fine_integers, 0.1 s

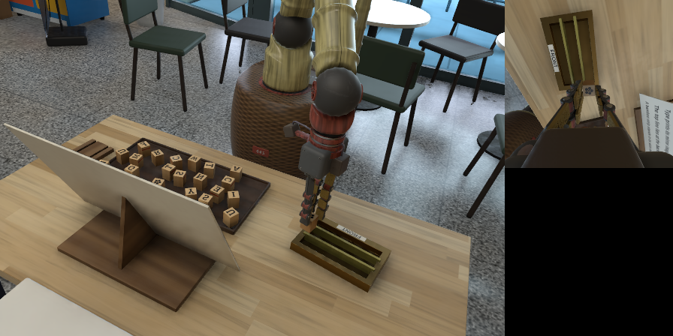R 623 289 103, -1 0 -100, 96 -27 -1, 25. Base. Camera 1265 405 668, -75 -30 -59, -42 90 7
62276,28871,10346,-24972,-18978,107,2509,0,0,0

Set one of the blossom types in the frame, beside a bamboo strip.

62672,29582,9560,-24257,-19944,16,0,3,5,1
